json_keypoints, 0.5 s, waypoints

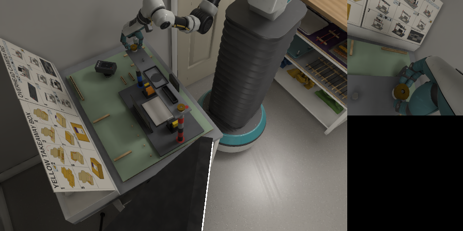R 582 -310 1109, 0 0 -100, 69 -72 0, 30, tips 16 24 125, 23 69 125, 6 70 126, -10 43 56, -22 42 51. Base. Camera 1110 427 1948, -38 -36 -85, -68 74 -1
{"arm": {"points": [582.9, -310.5, 1229.4, 565.1, -292.0, 1109.5, 599.8, -328.5, 1109.3], "thumb": [15.9, 24.1, 124.5], "index": [23.5, 69.3, 124.9], "middle": [6.5, 69.7, 125.5], "ring": [-10.0, 42.9, 55.9], "little": [-21.9, 41.7, 50.8]}, "base": [0.0, 0.0, 0.000]}

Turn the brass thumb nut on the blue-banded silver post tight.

{"arm": {"points": [583.7, -311.4, 1229.3, 558.8, -319.3, 1109.3, 608.3, -302.4, 1109.3], "thumb": [14.8, 23.1, 124.5], "middle": [6.5, 71.2, 125.5], "ring": [-10.0, 40.9, 61.8], "little": [-21.6, 39.9, 55.6]}, "base": [0.1, 0.0, 0.000]}
